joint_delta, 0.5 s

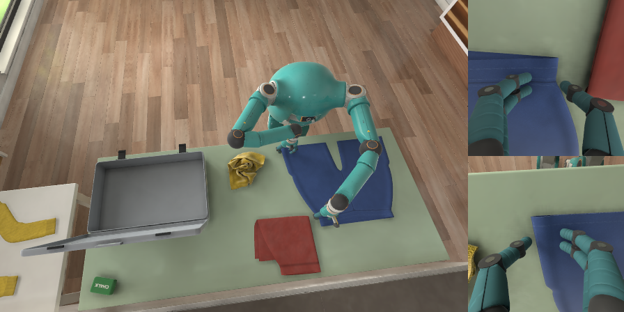R joints 117 58 -79 143 91 -83 12, 309 -90 24, 0 1 -100, -15 99 1, 44, tips 0 -31 146, 12 30 147, -12 30 147. L joints 124 34 -93 49 -79 79 -40, 686 81 25, 9 3 -99, 17 -99 -2, 45, tips 0 31 146, 12 -31 146, -12 -31 146. Torso joints 341. Base. Camera 918 -380 1269, -42 -1 -91, -3 100 0

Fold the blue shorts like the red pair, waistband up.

R492498494499488502501501t500500500i500500500m500500500 L492496499495497493498499t500500500i500501500m500501500 B500500500
